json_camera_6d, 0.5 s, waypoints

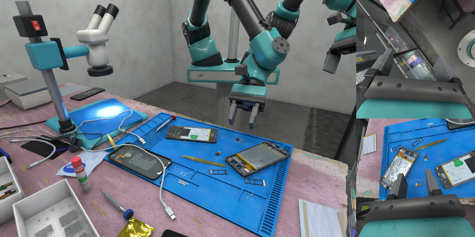R 175 6 545, -36 87 -34, -87 -19 45, 44. L 478 -150 565, -31 95 7, -11 -11 99, 94. Camera 336, -5 -88 -47
{"right": {"position": [0.175, 0.006, 0.545], "rotation": [-0.326, -0.459, -0.826, -0.874, -0.185, 0.448], "gripper": 0.044}, "left": {"position": [0.478, -0.150, 0.565], "rotation": [-0.946, -0.293, -0.138, -0.109, -0.112, 0.988], "gripper": 0.094}}

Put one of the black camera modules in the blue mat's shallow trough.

{"right": {"position": [0.171, 0.042, 0.565], "rotation": [-0.337, -0.461, -0.821, -0.865, -0.194, 0.463], "gripper": 0.016}, "left": {"position": [0.478, -0.150, 0.564], "rotation": [-0.946, -0.293, -0.138, -0.109, -0.112, 0.988], "gripper": 0.094}}
